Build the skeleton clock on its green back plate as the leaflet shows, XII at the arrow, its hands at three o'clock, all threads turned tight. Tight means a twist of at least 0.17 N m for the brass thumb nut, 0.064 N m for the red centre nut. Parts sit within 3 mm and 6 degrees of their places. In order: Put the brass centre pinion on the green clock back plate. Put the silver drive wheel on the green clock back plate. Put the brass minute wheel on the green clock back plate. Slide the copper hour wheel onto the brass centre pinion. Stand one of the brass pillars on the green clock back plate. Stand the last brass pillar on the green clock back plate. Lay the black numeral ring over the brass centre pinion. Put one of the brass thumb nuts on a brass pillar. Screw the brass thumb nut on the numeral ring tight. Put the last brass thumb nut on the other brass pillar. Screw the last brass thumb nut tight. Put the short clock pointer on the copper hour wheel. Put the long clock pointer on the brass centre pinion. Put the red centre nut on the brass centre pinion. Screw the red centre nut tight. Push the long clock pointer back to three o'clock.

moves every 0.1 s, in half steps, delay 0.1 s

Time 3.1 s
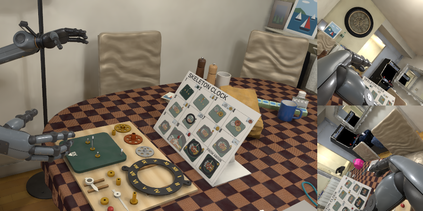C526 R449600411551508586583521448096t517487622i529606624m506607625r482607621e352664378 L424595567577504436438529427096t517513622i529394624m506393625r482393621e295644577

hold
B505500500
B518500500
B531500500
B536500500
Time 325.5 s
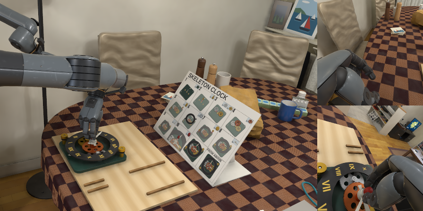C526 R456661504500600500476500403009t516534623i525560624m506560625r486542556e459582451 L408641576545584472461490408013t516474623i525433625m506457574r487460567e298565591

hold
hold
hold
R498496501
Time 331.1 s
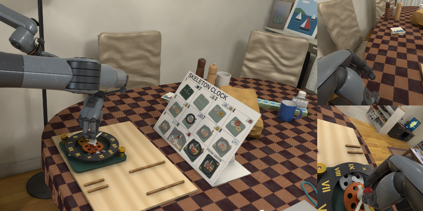C526 R456661504500600500476500403010t516534624i525559625m506560624r486543557e460583450 L408641576545585472461490408013t516474623i525433625m506457574r487460567e298565591

R498498501500460500500i500501500m500501500e500480507
R498498501498418501500t500498500i500501500m500502500
R498498501498394501500t500498500i500502500m500502500
R498498501498390501500t500495500i500504500m500504500
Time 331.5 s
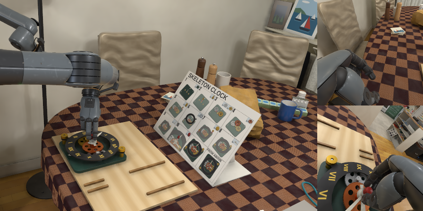C526 R456661504500600500517500401014t517532624i525562626m506562624r486543557e459579451 L408641576545584472462490408013t516474623i525433625m506457574r487460567e298565591

R500500500498390501500t500495500i501507499m500506500r500498504
R499500498497390499500i500505499r500499505
R499500498497390499500i500502499m500502500r500499505
R497498499498390501500i500499500m500499500r500499505
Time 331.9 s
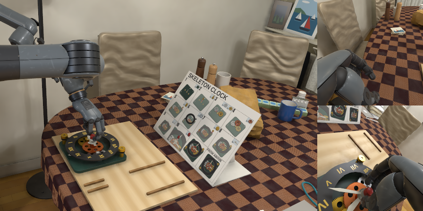C526 R456661504500600500584500446025t516527624i525568625m506568625r487542561e459571447 L408641577545584472461490408013t516474623i525433625m506457574r487460567e297565591

R497498499498390501500r500499505
R498500497498392501500r500499504e490462416
R500500496498392501500
R501500497499390503500
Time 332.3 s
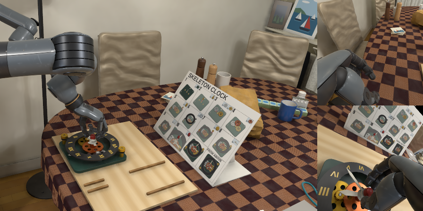C526 R455661504500600499597500526024t516527624i525567625m506567624r487540566e458563432 L408641576545584472461490408013t516474623i525433625m506457574r487460567e297565591

R501500497499398503500
R500500496499406503500e475478442
R502498499501426502500
R505496501503462501500
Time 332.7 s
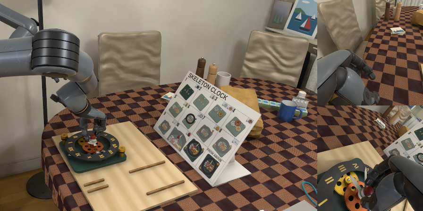C526 R455661503500600499554501584024t516527624i525567625m506567624r487540567e453557415 L408641576545584472461490408013t516474623i525433625m506457574r487460567e298565591

hold
R502502499501500502500
hold
hold
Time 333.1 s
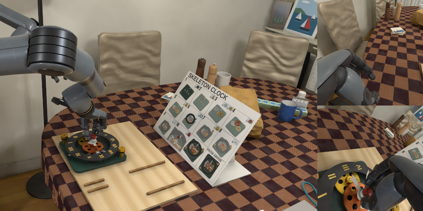C526 R455661504500600500545500589024t516527624i525567625m506567624r487540567e452556413 L408641576545584472461490408013t516474623i525433625m506457574r487460567e298565591

hold
Rt500502500i500498500m500499500
Rt500505500i499494500m500495500
R500500500500502500500t500505500
R500500500500504500500t500505500i499494500m500495500
R500500500500504500500t500505500i499494500m500495500
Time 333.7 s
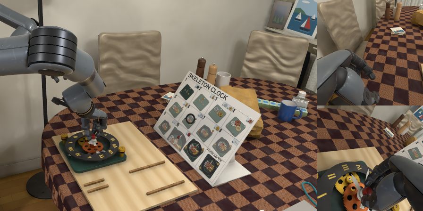C526 R456661504500600500546500589016t517530624i525562625m506563625r487540567e452556413 L408641576545584472462490408013t516474623i525433625m506457574r487460567e298565591

R498500501500512500500t501500500i499494500m500495500
R498500501500546500500i500499499m500495500e509524504
R498500501500580500500t501506498i500496498m500499499
R498500501502600499500t501511497i500495498m500497498r500500498
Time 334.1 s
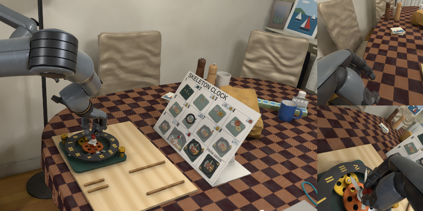C526 R456661504500600500559500581012t517531624i525559626m506559625r487540567e453558414 L408641576545584472461490408013t516474623i525433625m506457574r487460567e298565591

R498500501501608497500t501514496i499492498m500495497r500500497
R499500503501610497500m500494497e525528597
R501500502501610497500i499492497r500500497
R501498502501610497500r500500497e509528594
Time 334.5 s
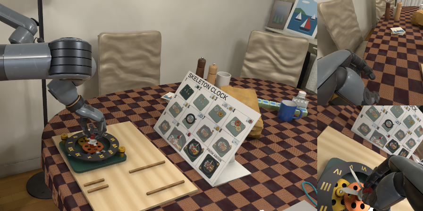C526 R455661504499600500599501516009t517534623i525558625m506560625r487540564e459565429 L408641576545585472462490408013t516474623i525433625m506457574r487460567e298565591

R500498500502610499500r500500497
R500498500502610499500e499534566
R500498500500610500500r500500497
R500498500500610500500
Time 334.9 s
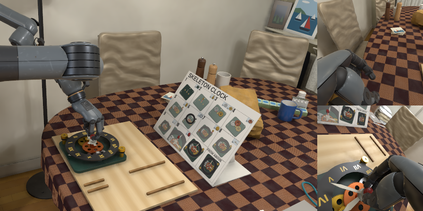C526 R456661504500600501579501439009t516533623i525558625m506559625r487540561e460572446 L408641577545585472462490408013t516474623i525433625m506457574r487460567e298565591

R500498500502608499500e497528527 Le502500499
R500498500502608499500r500501498e497514518
R500496500502606499500e498512508
R500496500502572499500
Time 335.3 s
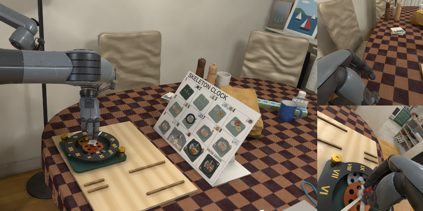C526 R456661504500600500508500400009t516534623i525559625m506559625r487541558e459578452 L408641576545585472462490408013t516474623i525433625m506457574r487460567e298565591

R498498501500528500500t502511497r500502499
R498496501
hold
hold
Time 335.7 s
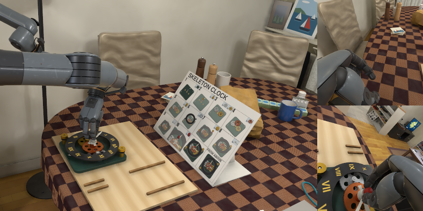C526 R456661504500600499476499403009t517534623i525559625m506560625r486543556e459580451 L408641576545585472461490408013t516474623i525433625m506457574r487460567e298565591

Rt501506499i500495499m500497499
R498498501502488499500t500501500i500499500m500499500
R498498501500450500500t500499500i500501500m500501500
R497498502498410501500t500498500i500501500m500502500
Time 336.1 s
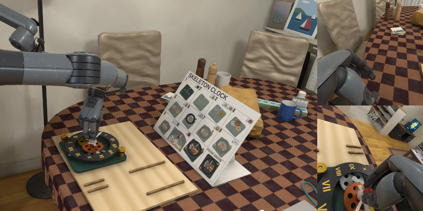C526 R456661504500600500479500402010t517533624i525560625m506560625r486543556e459579451 L408641576545585472461490408013t516474623i525433625m506457574r487460567e298565591

R498498501498392501500t500498499i500501499m500502499
R498498501498388501500t500497499i500501499m500503499
R500500500497388499500t500495500i501506499m500506500r500498503e499454482
R499500498497388499500m500506500r500499505
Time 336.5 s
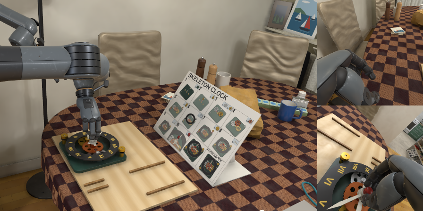C526 R456661504499600500549501413016t517531623i525563625m506563624r486543556e459573451 L408641577545584472462490408013t516474623i525433625m506457574r487460567e298565591

R497498499497388499500i500504500m500503500r500499505
R497498499498390501500r500499506
R498500497498390501500i500499500m500499500r500499505
R500500496498390501500r500499504
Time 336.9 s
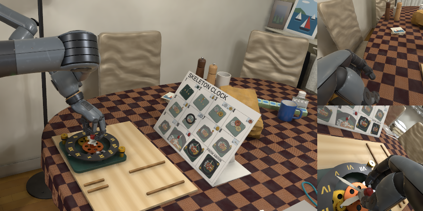C526 R455661504500600500598500479025t517527624i525568625m506568624r487541562e459563442 L408641577545584471461490408013t516474623i525433625m506457574r487460567e298565591

R500500496498390501500
R499500498498392501500r500500501e477472409
R501500497498396501500
R500500496499404503500
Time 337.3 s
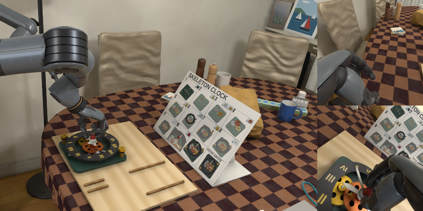C526 R455661504500600499582501557024t517527624i525567625m506567624r487540566e455557423 L408641576545584472461490408013t516474623i525433625m506457574r487460567e298565591

R501498497501434502500
R505496501503472501500
hold
hold
